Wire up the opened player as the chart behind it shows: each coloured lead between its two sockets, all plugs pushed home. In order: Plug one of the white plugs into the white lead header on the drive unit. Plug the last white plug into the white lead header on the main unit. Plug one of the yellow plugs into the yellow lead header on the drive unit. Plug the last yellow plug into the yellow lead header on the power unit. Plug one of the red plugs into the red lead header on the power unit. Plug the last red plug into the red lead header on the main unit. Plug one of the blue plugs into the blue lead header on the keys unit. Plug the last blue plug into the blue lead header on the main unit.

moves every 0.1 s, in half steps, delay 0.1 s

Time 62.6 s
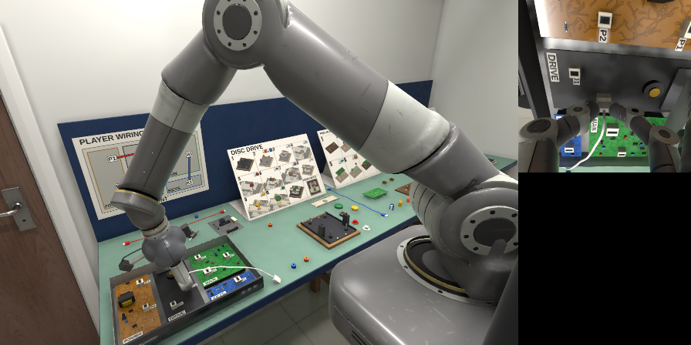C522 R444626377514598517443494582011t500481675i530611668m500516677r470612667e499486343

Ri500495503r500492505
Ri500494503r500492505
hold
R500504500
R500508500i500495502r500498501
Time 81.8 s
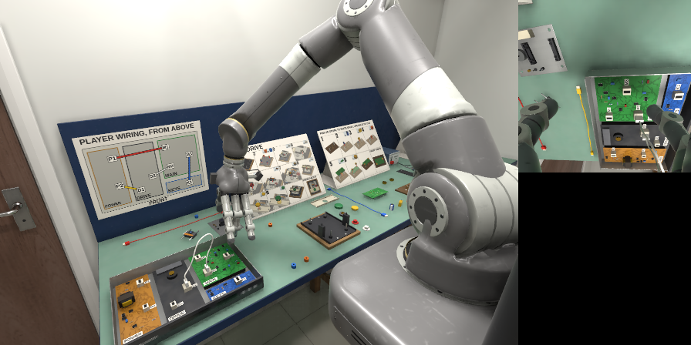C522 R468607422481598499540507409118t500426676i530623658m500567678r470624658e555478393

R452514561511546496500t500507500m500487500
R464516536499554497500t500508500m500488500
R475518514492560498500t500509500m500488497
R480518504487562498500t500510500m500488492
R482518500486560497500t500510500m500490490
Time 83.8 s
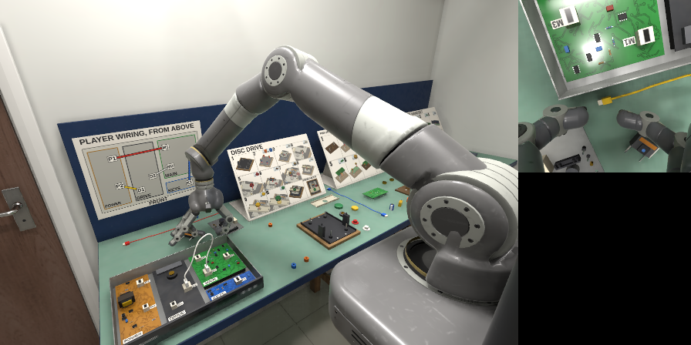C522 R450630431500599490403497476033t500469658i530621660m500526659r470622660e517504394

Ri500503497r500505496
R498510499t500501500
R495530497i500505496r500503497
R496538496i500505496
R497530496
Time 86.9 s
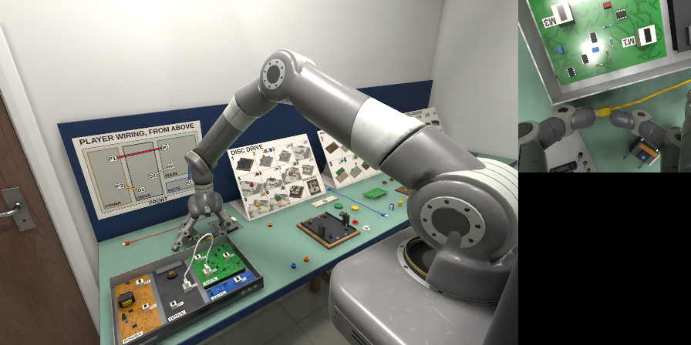C522 R449633431499599490403497475016t500477658i530611668m500516660r470603672e516505394

hold
Ri500498501
R500496500
R496472498i500496502
R493444496499500502500i500496502
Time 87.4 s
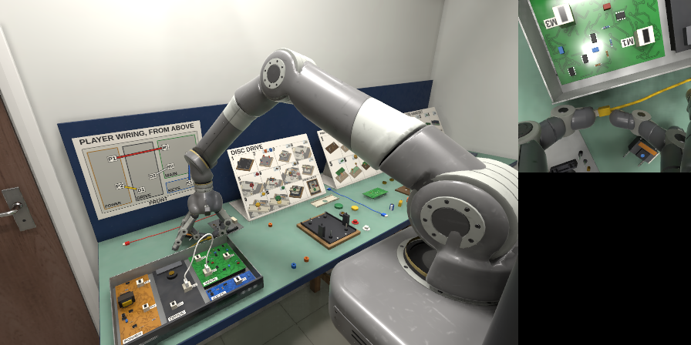C522 R449632431500599490403497475016t500477658i530609669m500516660r470602673e516505394

R487422491503502508500i500496502
R480412486508504515500i500495503
R474406480511504523500
R470406476512504529500
R471406479512504529500i500499500
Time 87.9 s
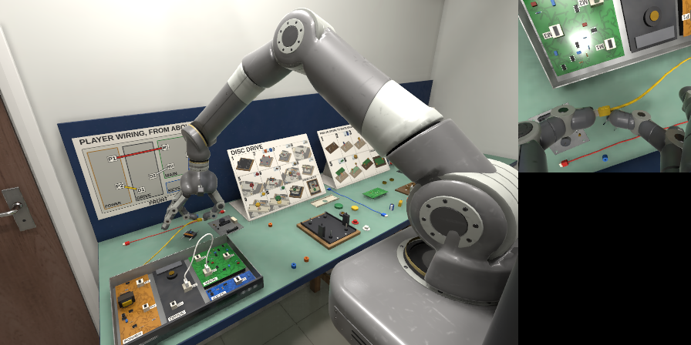C522 R443609427485599496404485477016t500477658i530603673m500516660r470602673e523490387

R471406479509502527500
R471408477506502523500
R471410477505502521500
R471408477504500518500i500499501r500499501
R473408478502500514500r500499500
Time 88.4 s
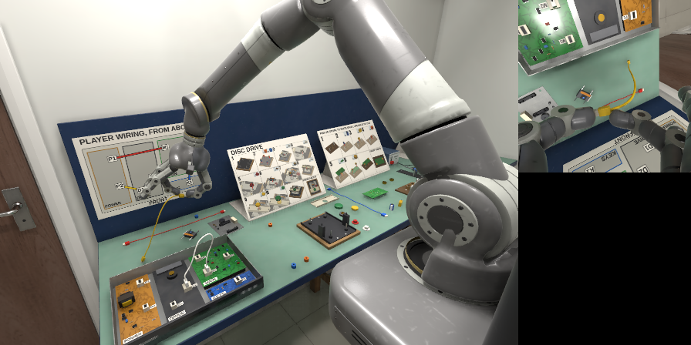C522 R435583421463593505409465477016t500477658i530602672m500516660r470602673e536473377

R477412475500500513500i500500501
R479422470499498511500
R491446460493498505500r500501500
R502472452489498499500i500501499
R508490448488498496500m500494498r500499501
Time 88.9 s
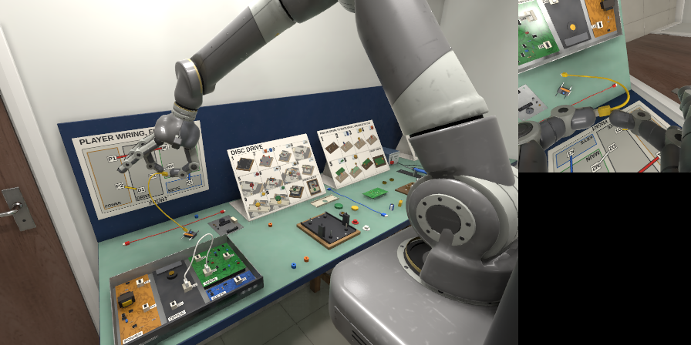C522 R430564412455589503413457478016t500477658i530602673m500516660r470602673e542465368

R512498445487496494500i500500499m500495498r500497501
R516508450486496493500i500498501r500499500
R516522459487498496500m500494498
R515542479492498498500t500505498i500497501m500493497r500500501
R513556496t500504498i500499501m500495498r500500501
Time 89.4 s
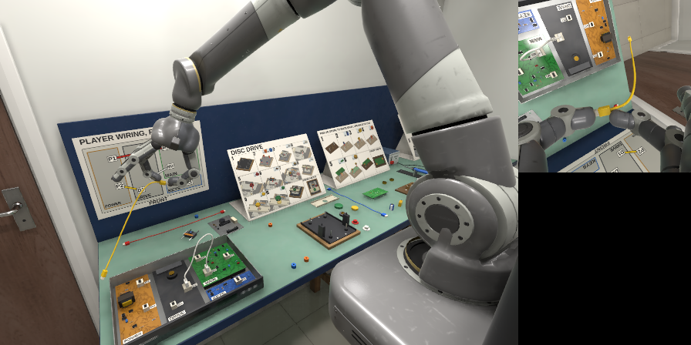C522 R434566399459591492411458480016t500477658i530601673m500516660r470600673e544464366

R519560507497500501500i500501500r500501500
R528558516i500502499r500501499
R545560522499500502500
R561566530501500503500
R572566536500500504500
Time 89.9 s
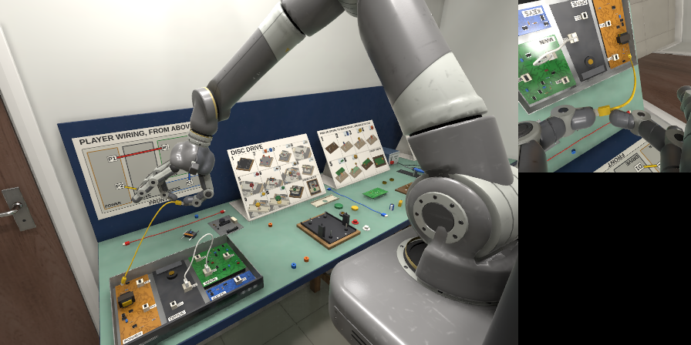C522 R442583402458590491412457480016t500477658i530601673m500516660r470601673e545466372

R576564540
R574562539499500502500t500505498m500494497
R574564539499500502500i500497501m500493497r500497501
R574564539499500502500t500506497i500495502r500495502
R577564539499500502500t500507497i500495502m500491496r500495502
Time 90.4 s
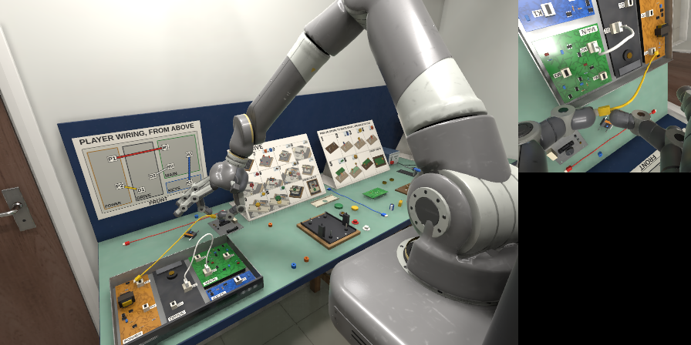C522 R463601413456589490413455481016t500477659i530600674m500516660r470600674e556471384

R575564538499500502500i500497502r500497502
R572564536501500503500t500508496i500498501m500489495r500498501
R556564530i500498501r500498501
R541564521
R527564513
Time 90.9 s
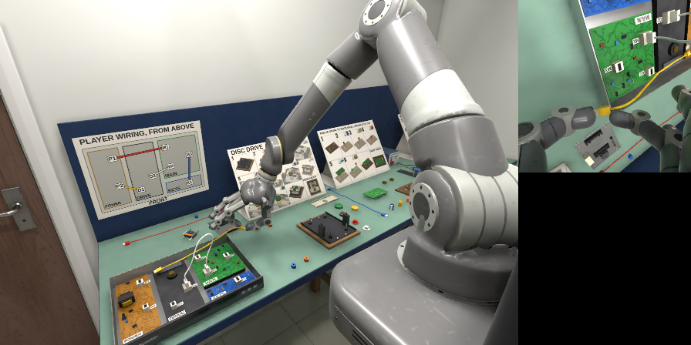C522 R481619422454588490414453480015t500477659i530595676m500516660r470595676e568481398

R516560508
R509548504500502500500
R504534502
R502518501
R500506500500500500500
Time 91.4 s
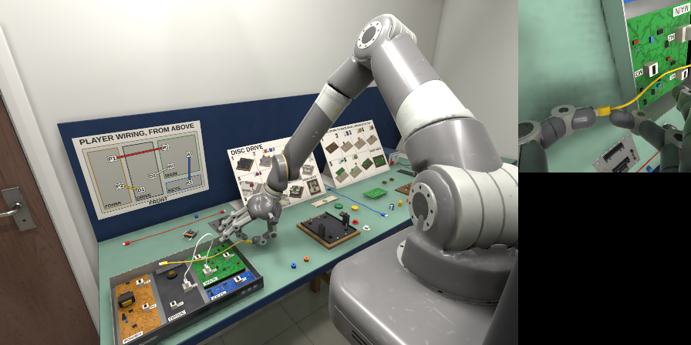C522 R484632424454588490414453481015t500477659i530595676m500516660r470595676e570491406

Rt500504497i500507497m500495496r500507497
Rt500498499i500517491m500505499r500517491
Rt500493500i500522487m500511500r500522487
Rt500492501i500519487m500513501
Rt500494500i500514489m500509501r500514489
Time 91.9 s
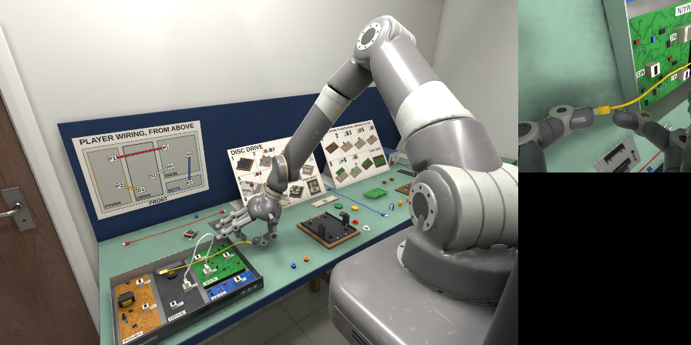C522 R484632424454588490414453481025t500474658i530614666m500522660r470614666e570492407

Rm500504500
Rt500499499
Ri500502498
Rr500501499
R500496500
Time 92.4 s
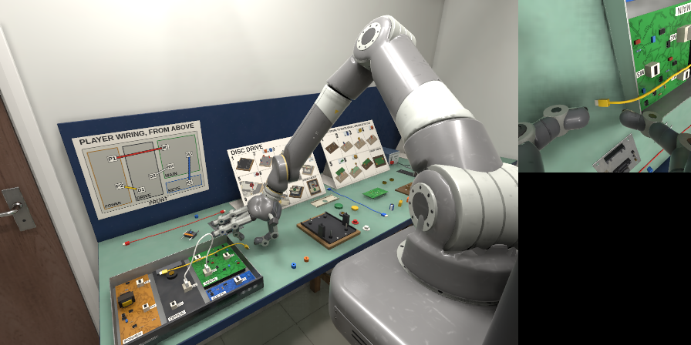C522 R484632424454588490414453481036t500470657i530624657m500529660r470624657e570492407

R500478500
R501460498
R501456498
R500464500
R499480502
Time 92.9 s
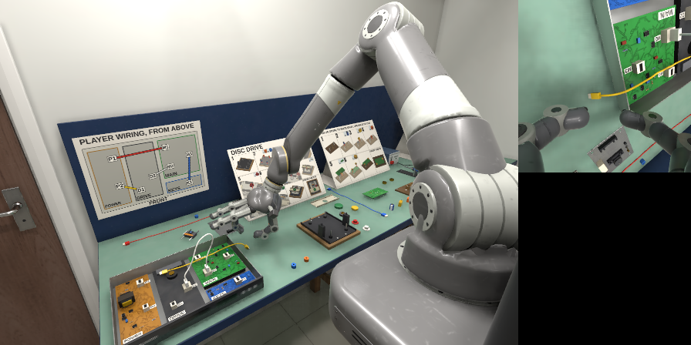C522 R484624424454588490414453481036t500469658i530625657m500529660r470624657e571487403

R500494500
hold
hold
R498496499497512492500
R498492499495526484500
R496488498494538477500
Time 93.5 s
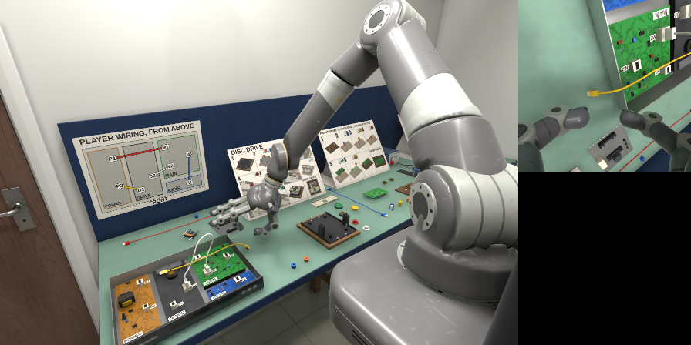C522 R484623424455589491412454485036t500469658i530625657m500529660r470624657e569484400

R496486498494544472500e415460442
R496482498495548470500e422466441
R498484499496552471500e426474443
R496486500502552474500e431480445
R494486499504550475500e437488451
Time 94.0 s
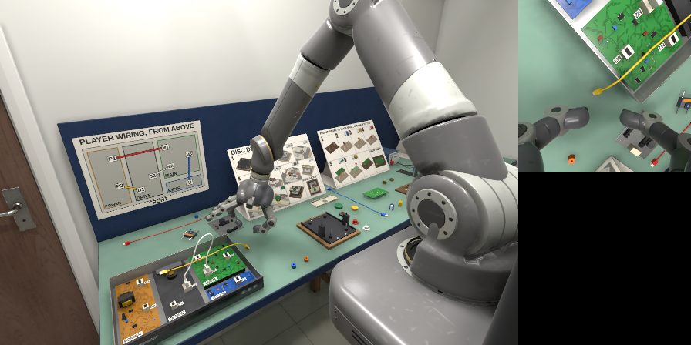C522 R484619424476597500406477526036t500469658i530625657m500529660r470625657e549474386

R493490496505550476500e439494456
R490496493510550476500e440502463
R487502489512550477500
R487504489513552478500
R486502488515552479500t500501500m500499500
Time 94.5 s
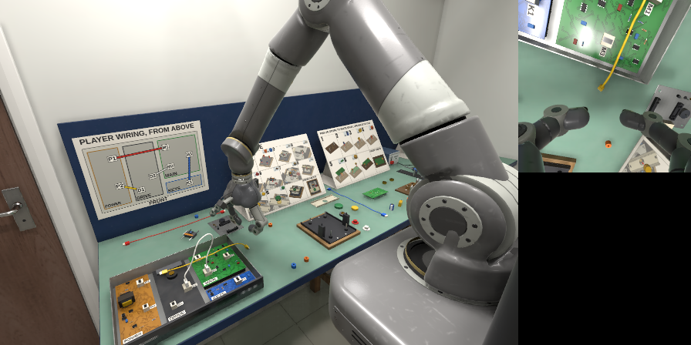C522 R482617423500599511426492567036t500469658i530625657m500529660r470625657e533474375

R485502490519550480500
R488504492520546483500
R492504494517534488500
R496502496511522492500
R499500497507510495500
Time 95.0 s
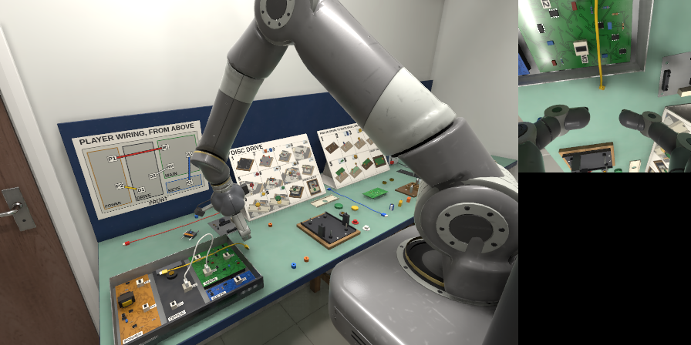C522 R479618420522595521461489591034t500470658i530625657m500528660r470625657e515479363

hold
hold
hold
Rt500499502m500501502
Rt500491509m500510509
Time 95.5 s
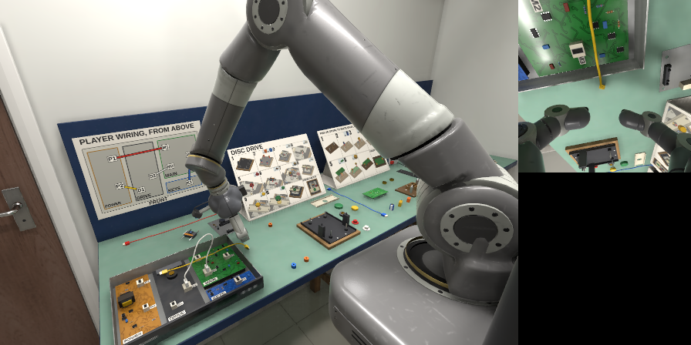C522 R479618420525594523465487593034t500470658i530625657m500528660r470625657e513480362

R500500500t500469520m500534519
Rt500449518m500551516
Rt500449509m500544508
hold
Rt500485497m500513498
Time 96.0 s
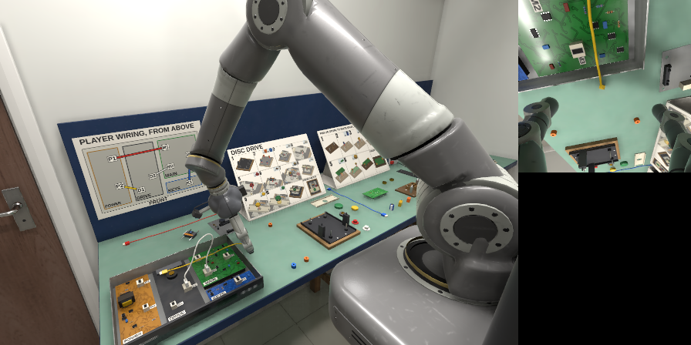C522 R479618420525594523465487593141t500417679i530625657m500581680r470625657e513480362

Rt500494497
Rt500496498m500504499
R500502500t500503499m500496499
R502506501m500496500
R501508503500502500500t500510500m500491500
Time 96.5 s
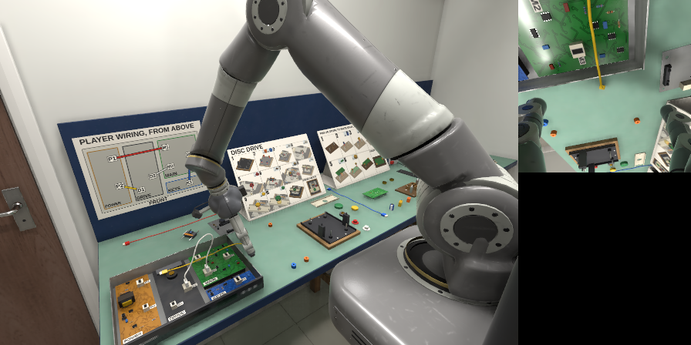C522 R479619420525594523465487593152t500410676i530625657m500586678r470625657e513480362

R501510503t500511500m500489500
R502510501t500510499m500489499
R502510501t500508499m500490499
R502508501500502500500t500506500m500489500
R502508501t500506500m500488500
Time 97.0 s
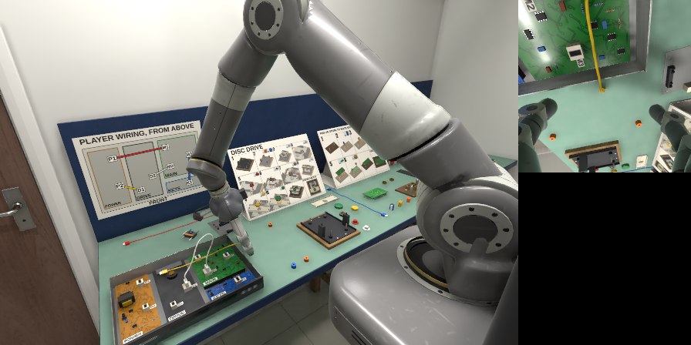C522 R480621420525594522466487593123t500424676i530625657m500571678r470625657e511481363

R500510500t500507500m500488500
R500510500t500508500m500488500
R501510503499502502500t500508500m500488500
R501508503t500509500m500488500
R502508501500502500500t500509500m500488500
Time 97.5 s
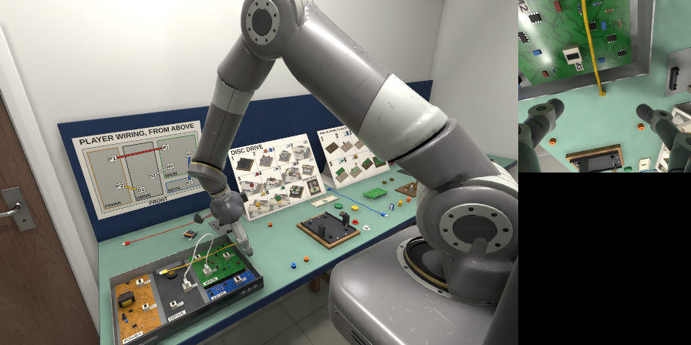C522 R480624421525594521468487594095t500434676i530625657m500552678r470625657e510483364

R502510501t500509500m500488500
R502508501t500510500m500488500
Rt500510500m500488500
R500500500t500509500m500488500
Rt500511500m500488500
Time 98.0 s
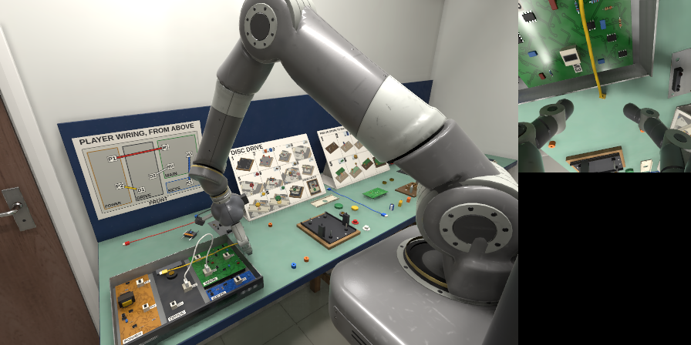C522 R480626421526594521468487594063t500447676i530625657m500534678r470625657e509484364

Rt500512500m500489500
Rt500512500m500495500
Rt500513500m500496500
Rt500513499
Rt500513499m500498500
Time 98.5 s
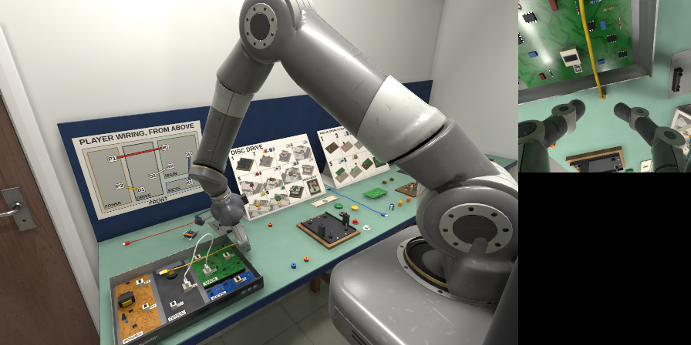C522 R480626421526594521468487594035t500464676i530625657m500522678r470625657e509484364

Rt500502499m500498499
Rt500503499i500498502m500493498r500498502
Rt500505500i500500501m500499500r500501500
Rt500504501m500501501
Rt500504500m500503501
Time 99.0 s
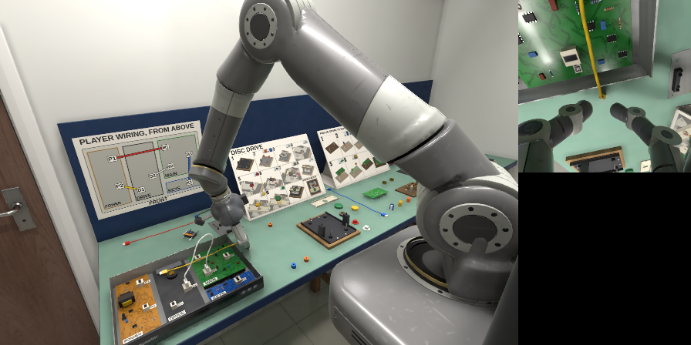C522 R480626421526594521468487594022t500473675i530625657m500518677r470625657e509484364

R502506501t500501500m500500499r500499500
R503520504t500505498i500499500m500493497r500498501
R503528504t500501500i500502498m500499500r500501499
R504526502t500504499i500501499m500495499r500502498
R504520502t500507498i500499501m500491497r500499500
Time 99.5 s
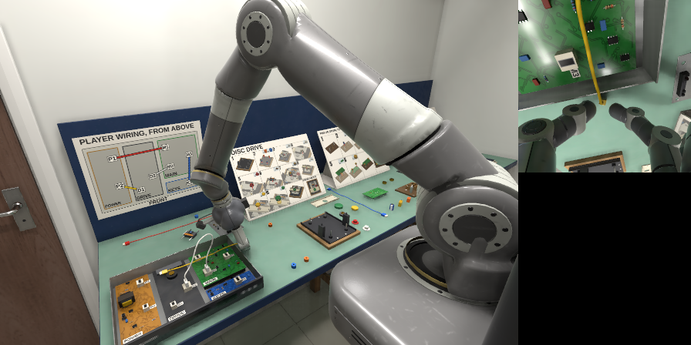C522 R481630421526594521468488594017t500477675i530620661m500516677r470620661e508486365

R504518502t500500501i500505496m500504502r500505496
R502514501i500505496m500507502r500505496
Rr500505496
R500500500m500504501r500505496
Rt500504500m500496500
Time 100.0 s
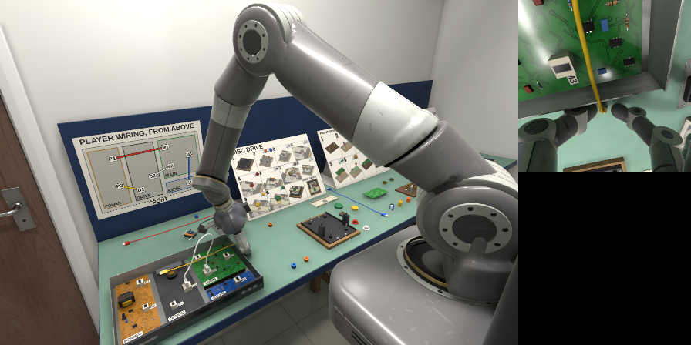C522 R481633422526594521468487594018t500478676i530624658m500519678r470622659e506489366

Rt500505500m500496500
Rm500495500
Rt500505500m500496500
Rt500505500m500495500
Rt500502500m500499500
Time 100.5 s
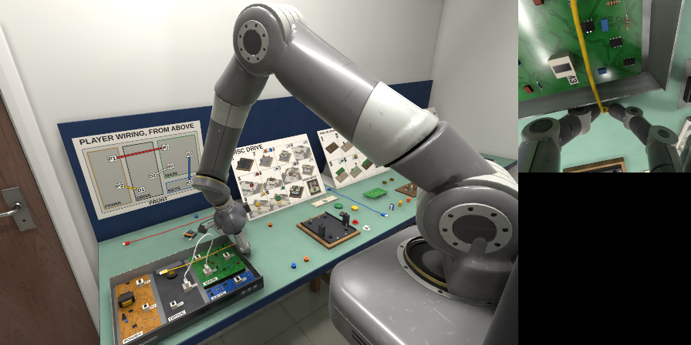C522 R481633422526594521468487594008t500483676i530624657m500515678r470623659e506489367

Rt500505497i500498502m500489495r500500499
Rt500513494i500495505m500478489r500497502
Rt500519490i500493506m500469483r500494505
Rt500518491i500492506m500471484r500494505
Ri500492506m500471485r500495504
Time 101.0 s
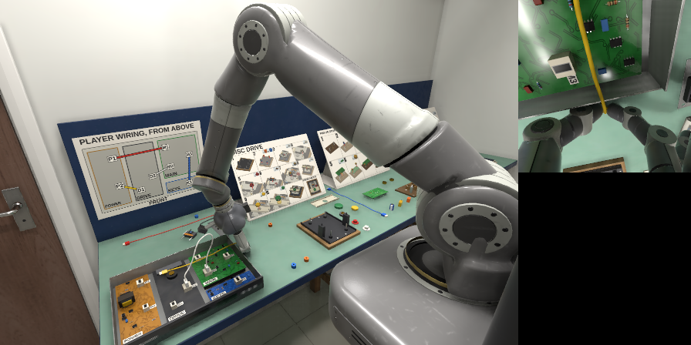C522 R481633422526594521468487594004t500486674i530619662m500513677r470615665e506489367

Rt500517492i500492506r500496503
R500492500i500492505r500496503
R498474499i500492505
R497462496i500492505r500498501
R497462496i500492505
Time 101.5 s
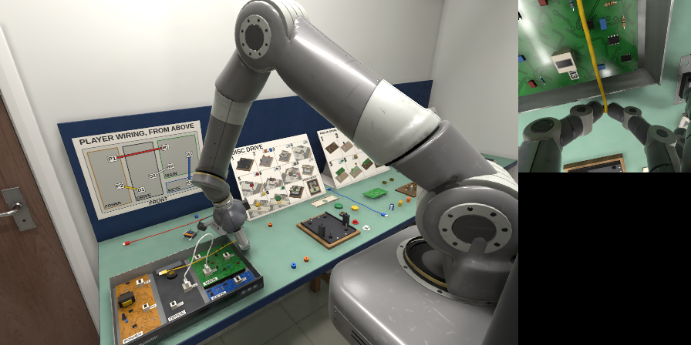C522 R481630422525594521468487594003t500486674i530606671m500513677r470609669e507487366

R496472498
Ri500497501r500496502
R500498500
Ri500499500m500470484r500495503
Ri500496501r500495503
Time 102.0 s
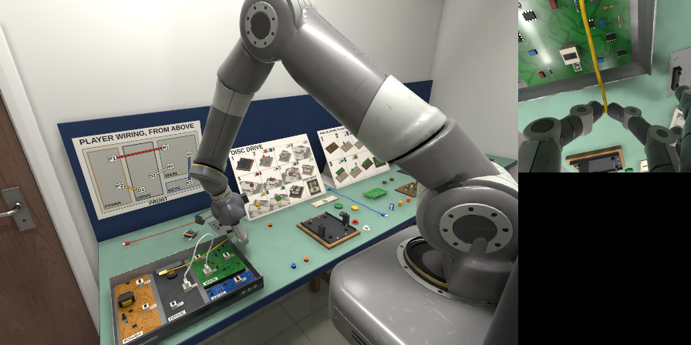C522 R480625421526594521468487594003t500486674i530599674m500513677r470605672e510484364

hold
R498488499
R491462496
R482440491500494500500
R471430490498482499500
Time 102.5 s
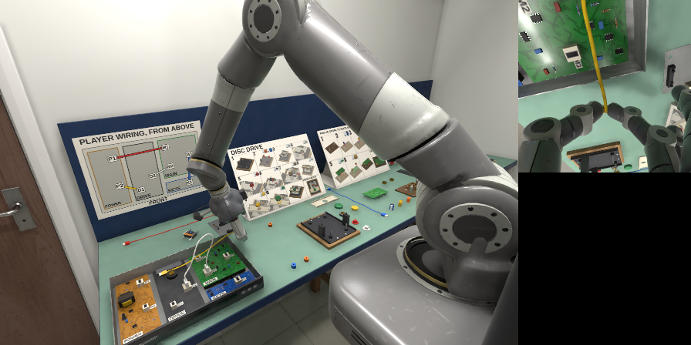C522 R479620421525594522467487594003t500486674i530595676m500513677r470600674e511482363

R464432491496472498500
R458438490497462496500
R456444489497454496500
R456446489498452495500
R457446492500452496500
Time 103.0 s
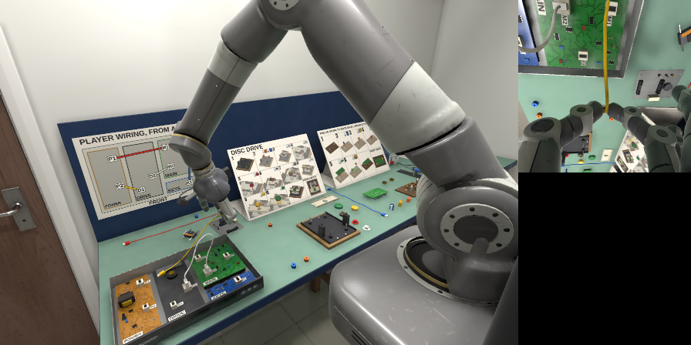C522 R468602418519594527437490577003t500486674i530595676m500513677r470600674e518474358

R456448494500452496500
R457448492501452498500
R461450494501454498500
R462450495504454497500
R462452496504454497500
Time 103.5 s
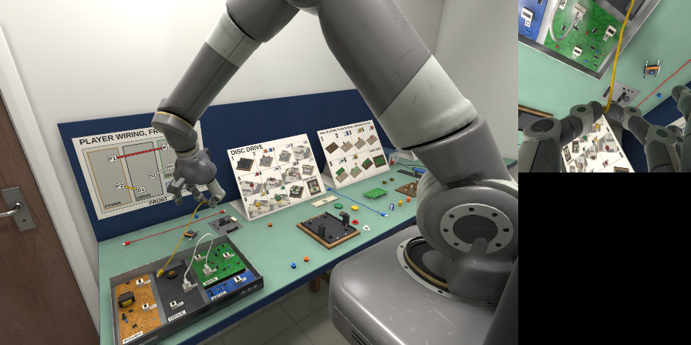C522 R456588416508594534409492541003t500486674i530595676m500513677r470600674e523469354

R461452498504454500500
R464454500506454501500
R467452499507454499500
R465454498508454497500
R463454497511454496500
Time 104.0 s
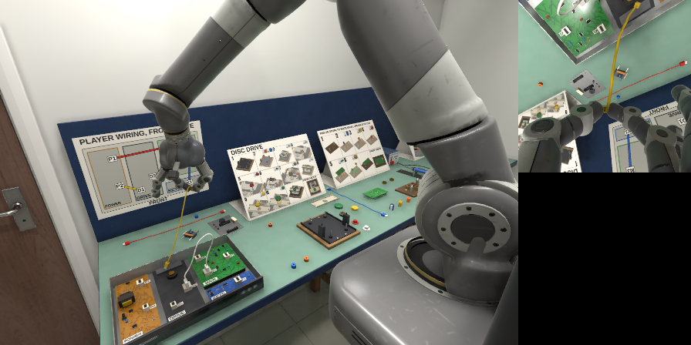C522 R445575415492592539400493497003t500486674i530595676m500513677r470600674e529465352

R463454497513456497500
R465456498513456497500
R463464497509454496500
R460474495505454494500
R457486496504456493500
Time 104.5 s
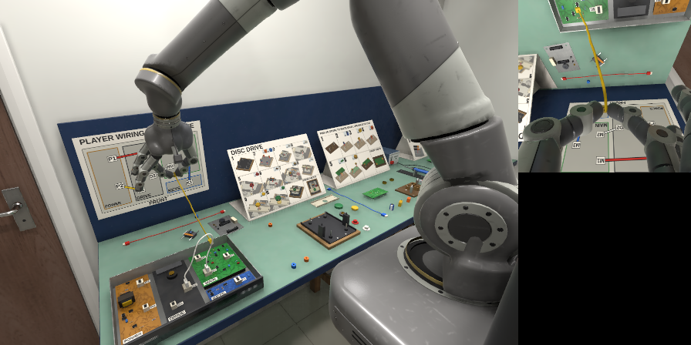C522 R435563415478588542411499454003t500486674i530595676m500513677r470600674e534463351

R456496494502456492500
R456500494499454493500
R456504494497454492500
R456506494496454494500
R454506493497454496500
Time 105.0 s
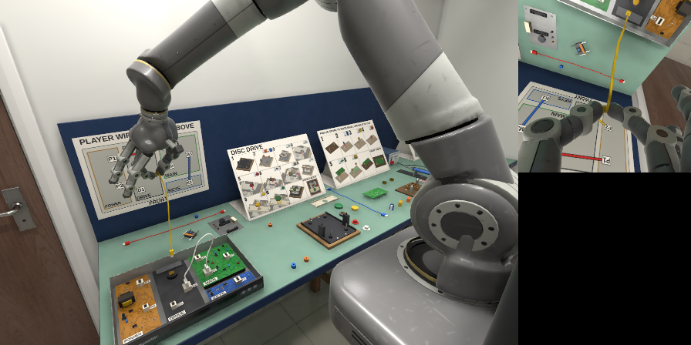C522 R422563412470590530439506421003t500486674i530595676m500513677r470600674e531466359

R454506493499454497500
R456506494499454497500
R455506495500454500500
R455506495501454503500
R454506493503452504500
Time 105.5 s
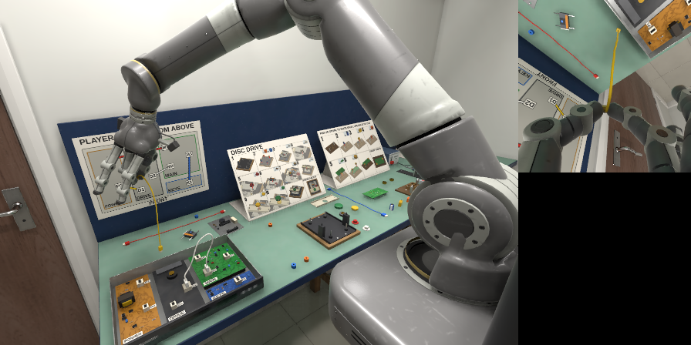C522 R410565410462592514479506402003t500486674i530595676m500513677r470600674e527474371

R454506493503454504500
R454506493504454506500
R456506494503454508500
R456506494504454509500
R461506494504460509500
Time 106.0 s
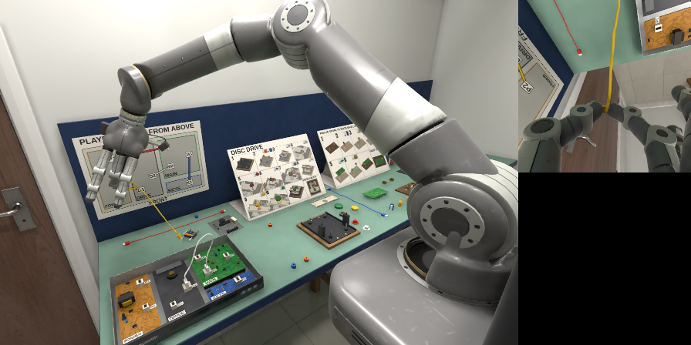C522 R397566408456590499523510403003t500486674i530595676m500513677r470600674e522485382

R470506494503470508500
R481502497502482505500
R493500501503492504500
R498500499501498503500
hold
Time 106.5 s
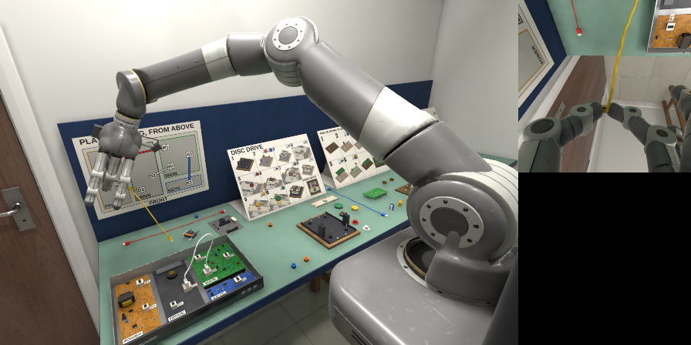C522 R391567407452588492542514410003t500486674i530595676m500513677r470600674e518493386

hold
hold
hold
hold
hold
